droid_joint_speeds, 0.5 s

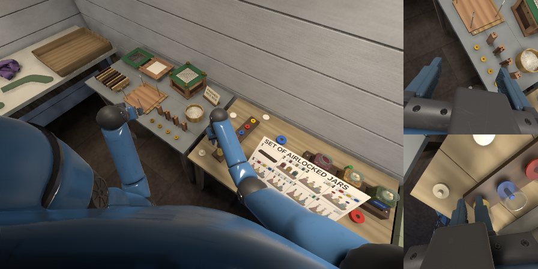R joints -31 25 72 -1 -97 1, 516 43 107, 0 -1 -100, 49 -87 1, 17. L joints 30 -1 138 0 -95 0, 448 427 317, 58 33 -74, 50 -87 0, 94. Torso joints 828. Base. Camera 96 16 887, 49 12 -86, 24 -97 0

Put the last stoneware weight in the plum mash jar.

[-0.27, 0.05, -0.29, 0.00, 0.23, 0.00, 0.82, 0.00, 0.00, 0.00, 0.00, 0.00, 0.00, 0.00, 0.000, 0.000, 0.000, 0.000]
